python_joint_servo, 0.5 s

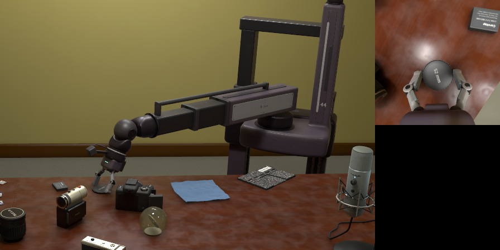R joints 30 126 147 0 -62 0, 778 -427 8, 40 -23 -89, -51 -86 -1, 59. Torso joints 431. Camera 2344 286 767, -92 -26 -30, -29 96 6
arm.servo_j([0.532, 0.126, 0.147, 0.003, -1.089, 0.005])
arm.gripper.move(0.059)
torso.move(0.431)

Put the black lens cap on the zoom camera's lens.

arm.servo_j([0.535, 0.115, 0.136, 0.042, -0.955, 0.069])
arm.gripper.move(0.053)
